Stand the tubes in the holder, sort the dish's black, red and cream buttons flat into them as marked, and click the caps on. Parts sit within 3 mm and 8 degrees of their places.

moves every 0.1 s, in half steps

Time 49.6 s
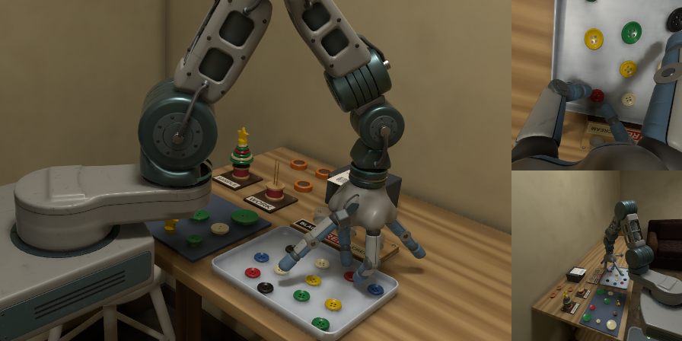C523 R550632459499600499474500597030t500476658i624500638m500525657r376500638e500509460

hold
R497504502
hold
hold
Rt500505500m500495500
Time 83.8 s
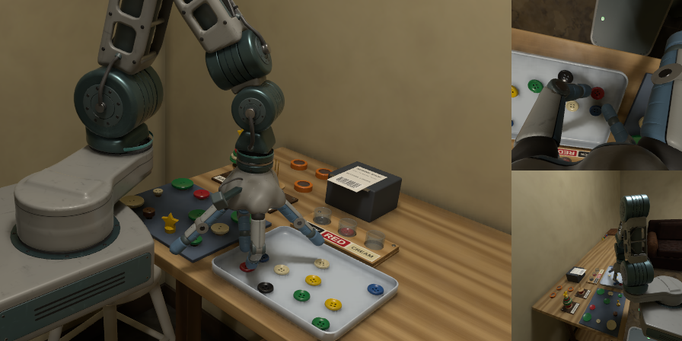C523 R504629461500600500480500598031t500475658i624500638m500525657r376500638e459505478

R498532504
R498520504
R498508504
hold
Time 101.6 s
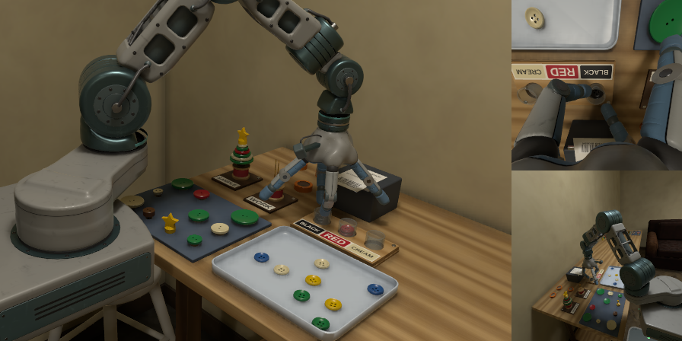C523 R541625506500600500497500600030t500475658i621500641m500524658r378500640e480517495

R497500499
R497486488
R496474472500502500500
R492478445
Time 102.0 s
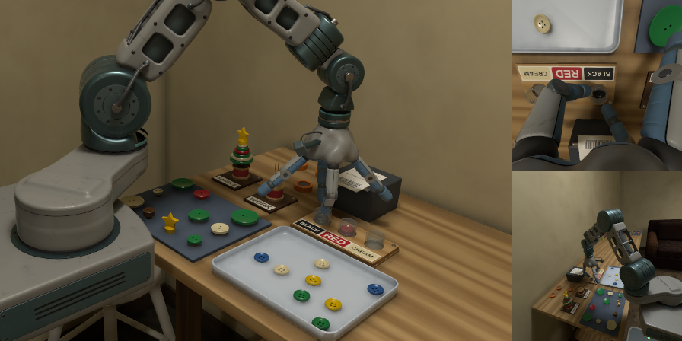C523 R541622503500600500497500600030t500475658i624500638m500524657r376500638e478515494

R489490421498502501500
R489500407498502501500
R488504405
R488508410500502500500
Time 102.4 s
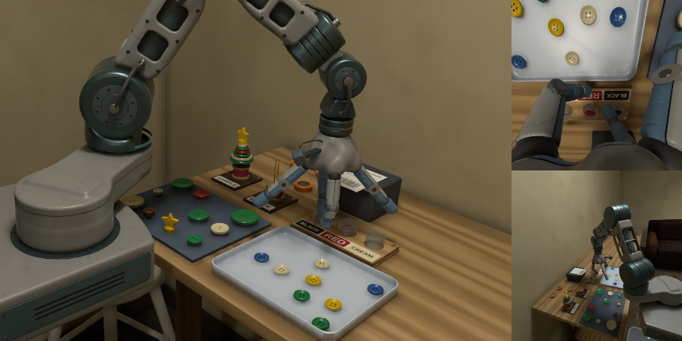C523 R539620484500600500498500600030t500475658i624500638m500524657r376500638e476512486

R488508417
R488506431497502499500
R492504448497502499500
R494504473
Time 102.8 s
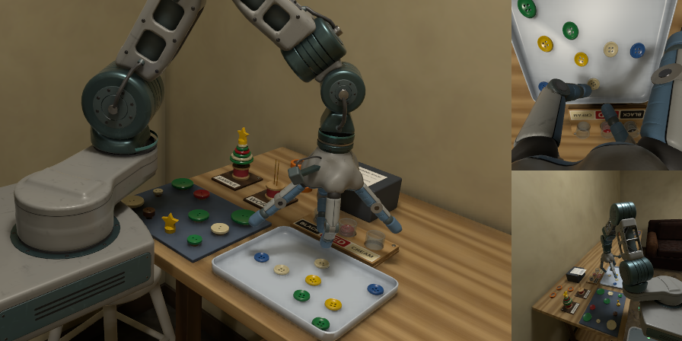C523 R537621469501600500500500600030t500475658i624500638m500524657r376500638e476510480

hold
hold
hold
hold
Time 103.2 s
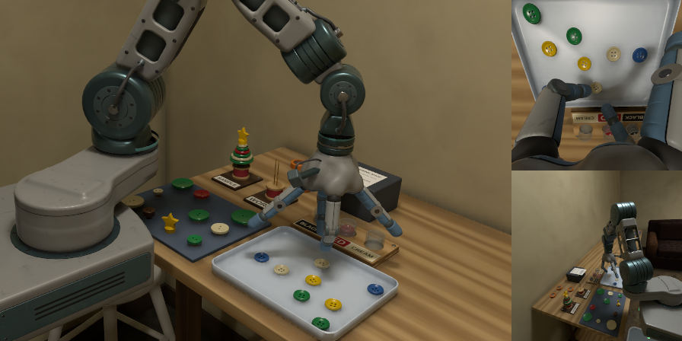C523 R537621468500600500500500600030t500475658i624500638m500524657r376500638e476510479

R499520503
R502540503
R502550503
R499546503
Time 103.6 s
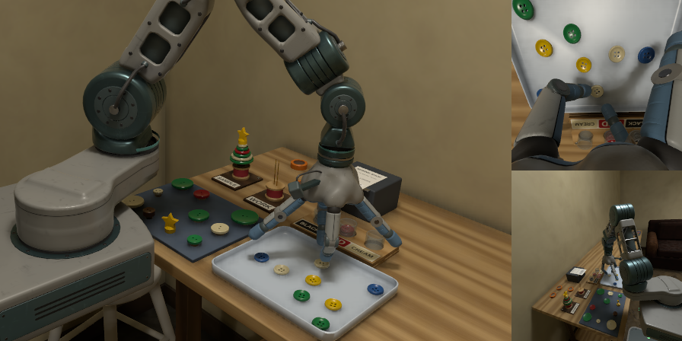C523 R538628468500600499500501600030t500475658i624500638m500524657r376500638e480513479

R497534502
R498524504
R498514504
hold
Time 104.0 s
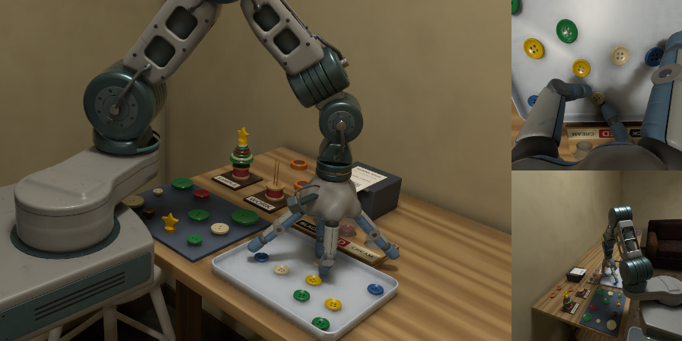C523 R538633468500600499500501600030t500475658i624500638m500524657r376500638e483515478

hold
Rt500505500m500495500
R498502501
R498504501t500505500
